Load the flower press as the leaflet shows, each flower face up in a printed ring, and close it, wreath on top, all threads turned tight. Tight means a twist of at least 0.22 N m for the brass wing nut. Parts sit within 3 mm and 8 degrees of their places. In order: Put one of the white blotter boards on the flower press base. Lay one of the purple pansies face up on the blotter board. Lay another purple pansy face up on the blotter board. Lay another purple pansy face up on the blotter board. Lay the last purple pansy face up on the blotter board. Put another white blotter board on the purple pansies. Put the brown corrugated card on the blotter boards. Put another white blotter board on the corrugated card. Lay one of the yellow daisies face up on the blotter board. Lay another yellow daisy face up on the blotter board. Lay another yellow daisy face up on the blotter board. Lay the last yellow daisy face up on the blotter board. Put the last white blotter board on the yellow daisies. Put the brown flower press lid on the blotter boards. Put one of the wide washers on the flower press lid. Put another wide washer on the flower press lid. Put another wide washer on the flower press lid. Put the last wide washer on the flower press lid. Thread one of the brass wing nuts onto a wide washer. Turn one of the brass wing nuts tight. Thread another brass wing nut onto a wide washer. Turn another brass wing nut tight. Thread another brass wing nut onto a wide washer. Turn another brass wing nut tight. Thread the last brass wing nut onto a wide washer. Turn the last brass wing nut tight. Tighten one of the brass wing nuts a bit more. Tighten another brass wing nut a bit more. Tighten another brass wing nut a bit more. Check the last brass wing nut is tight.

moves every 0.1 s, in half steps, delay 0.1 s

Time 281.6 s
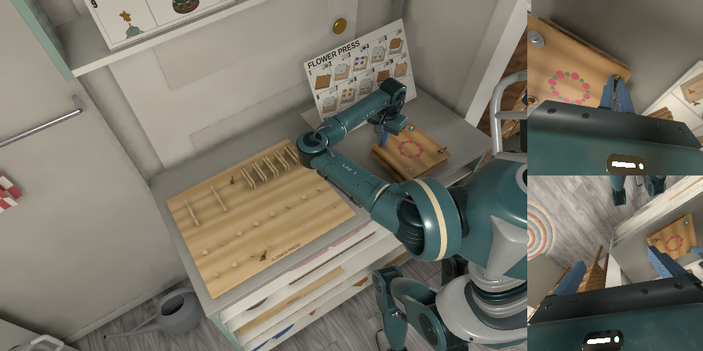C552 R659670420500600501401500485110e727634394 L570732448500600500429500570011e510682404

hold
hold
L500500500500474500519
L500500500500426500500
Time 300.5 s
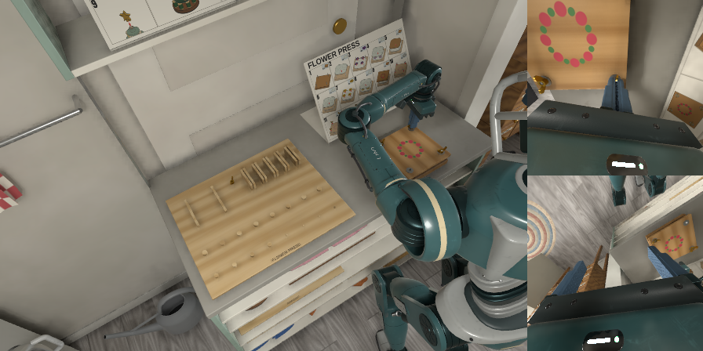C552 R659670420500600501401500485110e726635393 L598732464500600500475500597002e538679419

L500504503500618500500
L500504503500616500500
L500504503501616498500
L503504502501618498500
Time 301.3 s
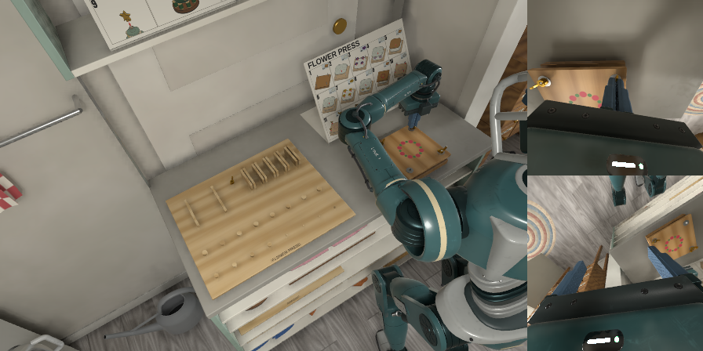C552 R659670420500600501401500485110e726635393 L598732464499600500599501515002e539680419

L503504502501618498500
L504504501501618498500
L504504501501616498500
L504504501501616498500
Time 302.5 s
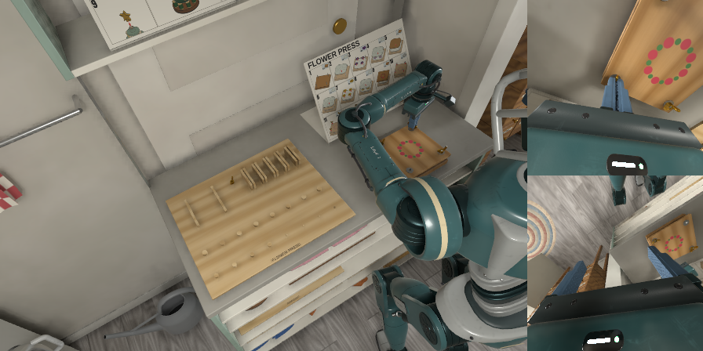C552 R659670420500600501401500485110e727634394 L599732464500600501420500440002e538680419

L501504498498616499500
L500504500498618499500
L500504500500616500500
L500504500500610500500
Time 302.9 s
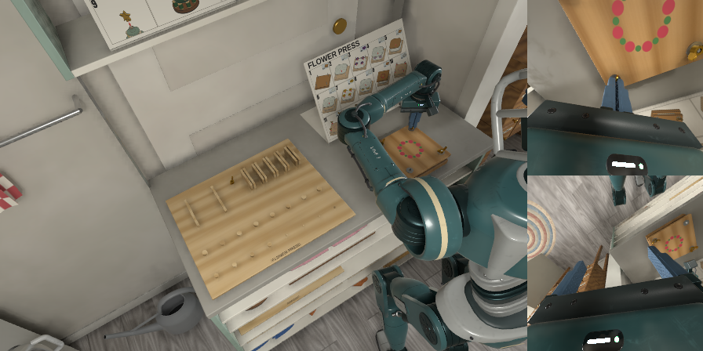C552 R659670420500600501401500485110e727634394 L598732464500600500401500513002e538680419

L500504500500570500500
hold
L500504500500504500500
hold
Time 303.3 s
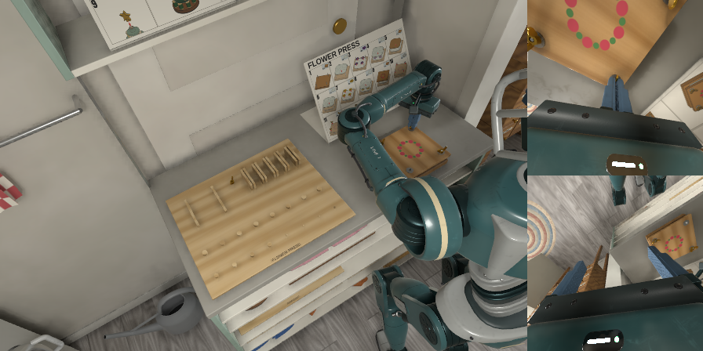C552 R659670420500600501401500485110e727634394 L598732464500600500428500569002e538680419

hold
L500502500
L500500500498498499520
hold
hold
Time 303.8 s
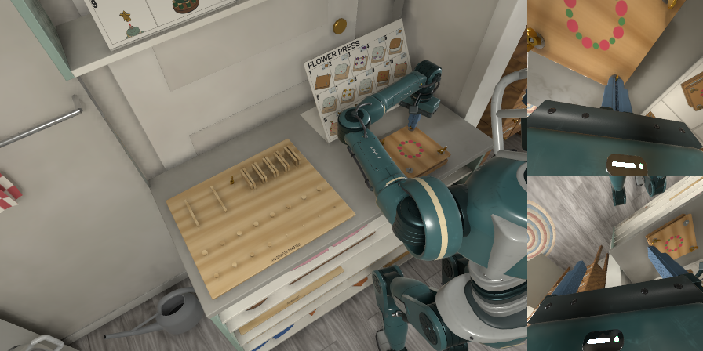C552 R659670420500600501401500485110e727634394 L598732464500600500428500570005e538680419

hold
L500500500500492500519
L502500501500450500500
L502498501500406500500
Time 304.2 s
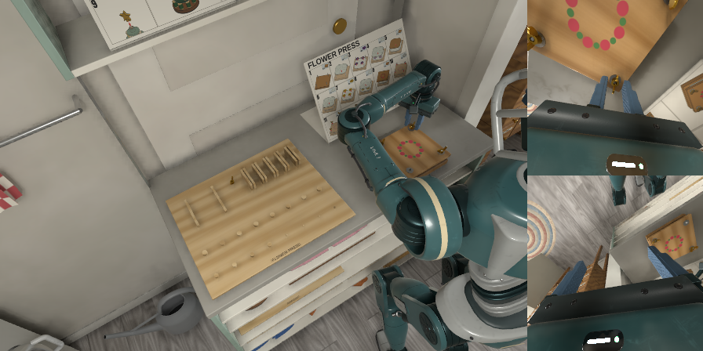C552 R659670420500600501401500485110e727634394 L598732464500600499427501568031e538680419

L502498501500388500500
L502498501500384500500
L500500500500382500500
L500500500500382500500
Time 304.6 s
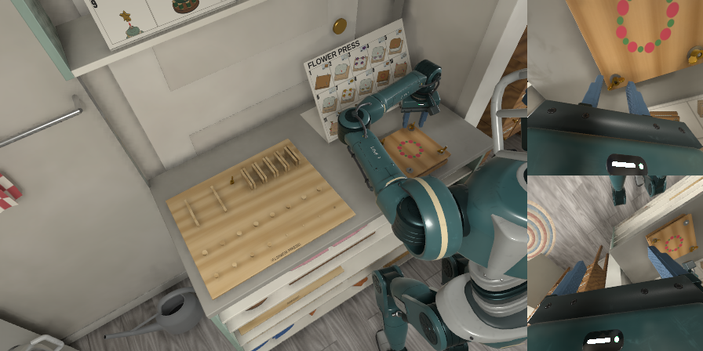C552 R659670420500600501401500485110e727634394 L599732464500600500400500497041e538680419

L500500500498382499500
L500500500498380499500
L500500500499382502500
L500500500499382502500
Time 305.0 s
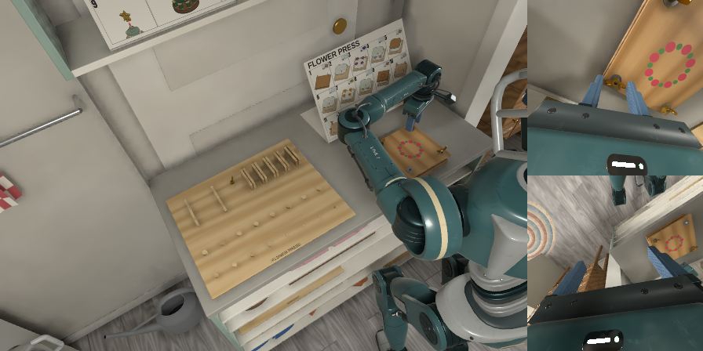C552 R659670420500600501401500485110e727634394 L599732464501600500440501420041e538680419

L500500500500382500500
L500500500500380500500
L500500500500384500500
L500500500500384500500
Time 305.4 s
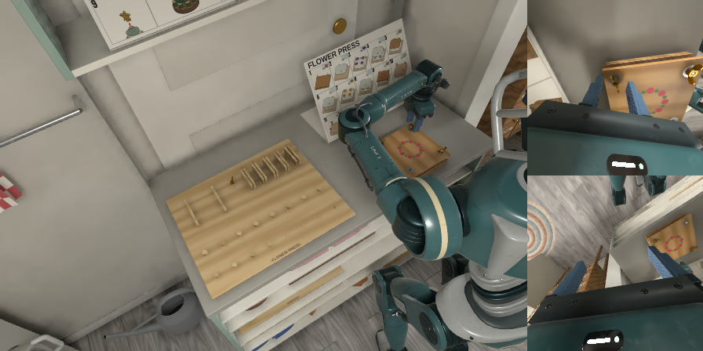C552 R659670420500600501401500485110e727634394 L599732464500600500525500403041e539680419

L500502500500382500500
Re500502500 L500500500500380500500e500494500
L500500500498382499500
L500500500498382499500
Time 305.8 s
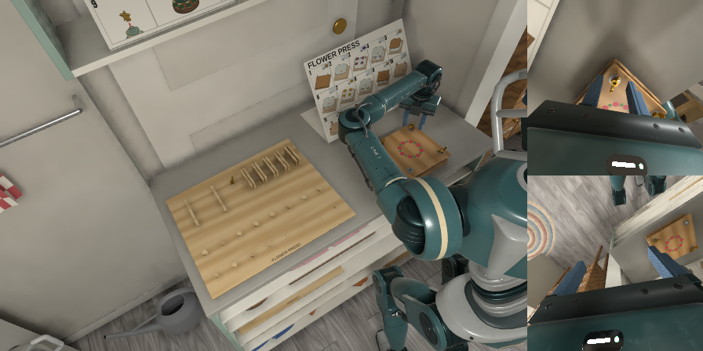C552 R659670420500600501401500485110e727634394 L599732464499600500591501458041e539680419

L500500500500382500500
L500500500499382502500
L500500500499380502500
L500500500500382500500
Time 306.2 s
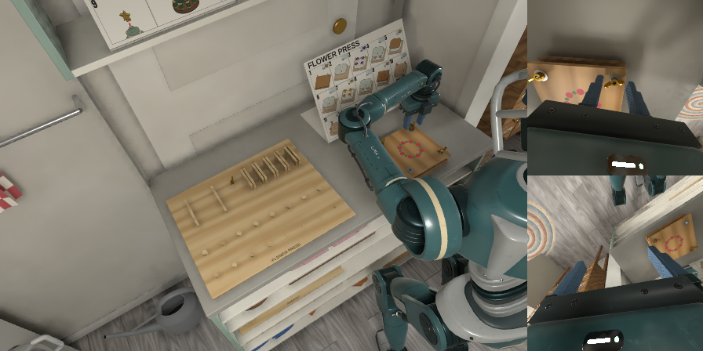C552 R659670420500600501401500485110e727634394 L599732464500600500594500534041e539679419

L500500500500382500500
L500500500498382499483
L501500498498380499500
L500500500500390500460
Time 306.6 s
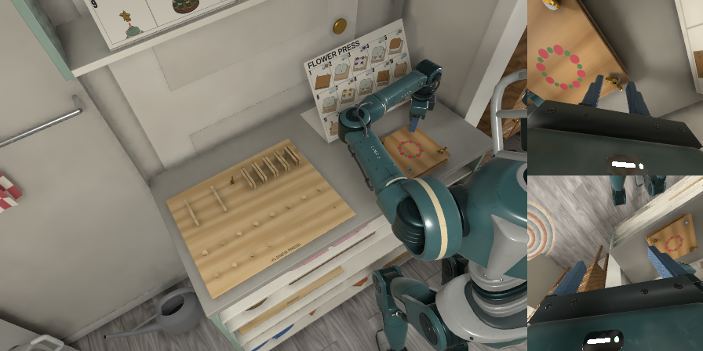C552 R659670420500600501401500485110e727634394 L599732464500600500521500598041e539679419

L500500500500430500500
hold
hold
hold
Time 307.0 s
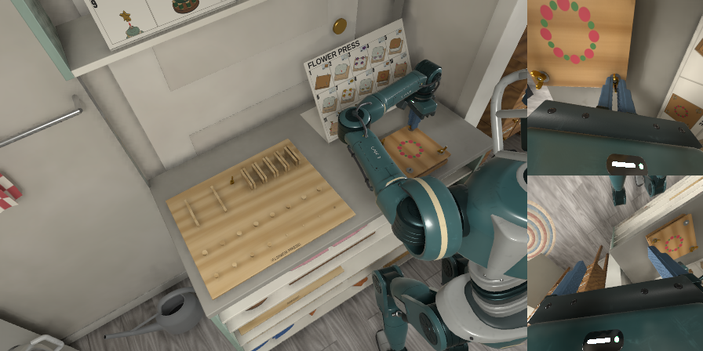C552 R659670420500600501401500485110e727634394 L599732464500600500469500595010e538679419

hold
L500500500500508500500
L500500500500550500500
L500500500500594500500
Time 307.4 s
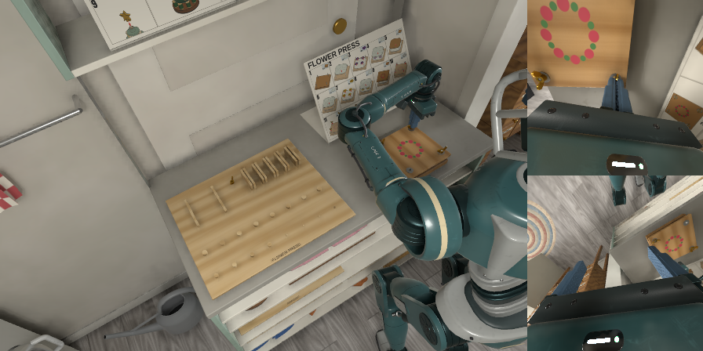C552 R659670420500600501401500485110e727634394 L599732464500600500471500596002e538679419

L500500500500614500500
L499500502502616501500
L499500502503616500500
L499500502503618500500
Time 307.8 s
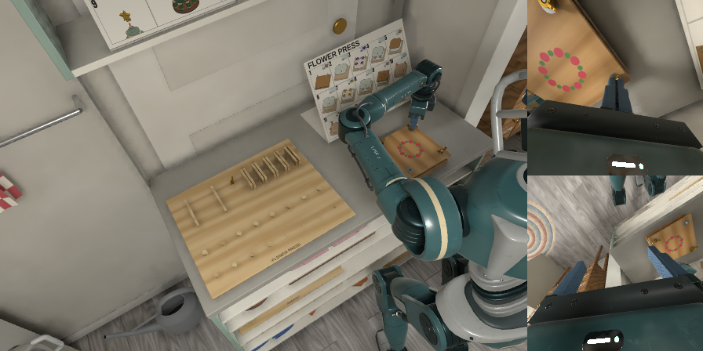C552 R659670420500600501401500485110e727634394 L599732464500600499547501588002e539679419

L500500503502618501500
L500500503502620501500
L500500503503620500500
L502500504501618498500
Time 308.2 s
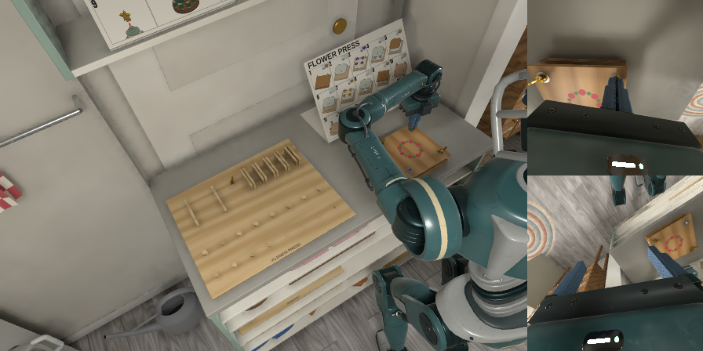C552 R659670420500600501401500485110e727634394 L599732464499600499595501530002e539680419

L502500504501620498500
L502500504501618498500
L503500502502618497500
L503500502502618497500
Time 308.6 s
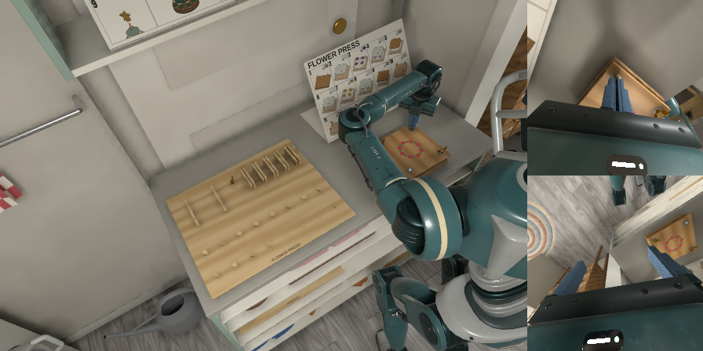C552 R659670420500600501401500485110e727634394 L598732464499600499576501435002e539680419

L503500502501618498500
L504500501501618498500
L504500501501618498500
L504500501500618497500
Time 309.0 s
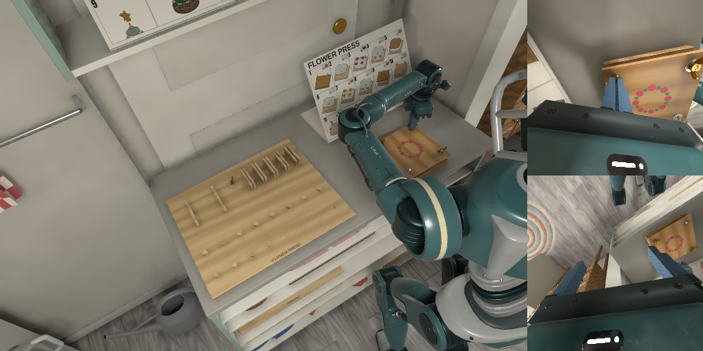C552 R659670420500600501401500485110e727634394 L598732464499600500497500400002e539680419

L504500501500618497500
L506500499500618497500
L504500498500620497500
L504500498500620497500
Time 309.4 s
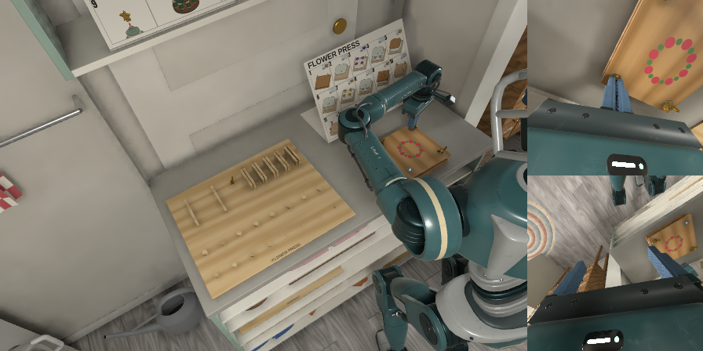C552 R659670420500600501401500485110e727634394 L598732465499600501421500439002e539680419

L504500498498616499500
L502502497500616500500
L502502497500618500500
L501502498500610500500
